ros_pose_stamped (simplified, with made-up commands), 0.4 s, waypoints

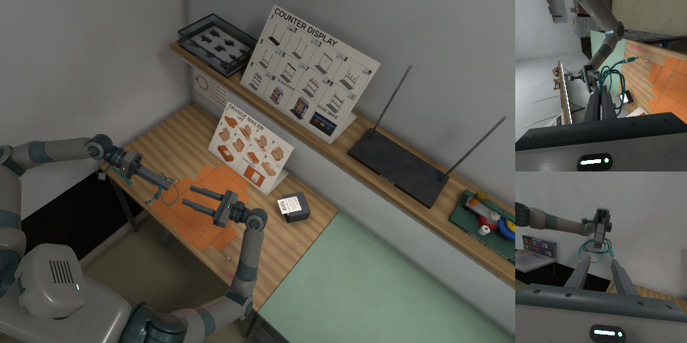R 539 -92 1223, 1 100 0, 100 -1 0, 51. L 526 -11 1256, -1 -93 -38, 0 38 -93, 5. Base. Camera -12 -419 2308, 57 10 -82, 33 -94 11
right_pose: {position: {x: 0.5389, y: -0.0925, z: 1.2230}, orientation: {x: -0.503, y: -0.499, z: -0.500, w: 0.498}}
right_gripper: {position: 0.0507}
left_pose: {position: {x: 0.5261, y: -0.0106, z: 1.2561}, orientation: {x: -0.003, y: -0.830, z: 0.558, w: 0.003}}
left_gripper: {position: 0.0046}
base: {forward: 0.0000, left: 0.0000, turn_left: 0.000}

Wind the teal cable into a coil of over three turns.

right_pose: {position: {x: 0.5390, y: -0.0926, z: 1.2229}, orientation: {x: -0.503, y: -0.499, z: -0.500, w: 0.498}}
left_pose: {position: {x: 0.5262, y: -0.0107, z: 1.2561}, orientation: {x: -0.003, y: -0.830, z: 0.558, w: 0.003}}
left_gripper: {position: 0.0000}
base: {forward: 0.0002, left: 0.0000, turn_left: 0.026}
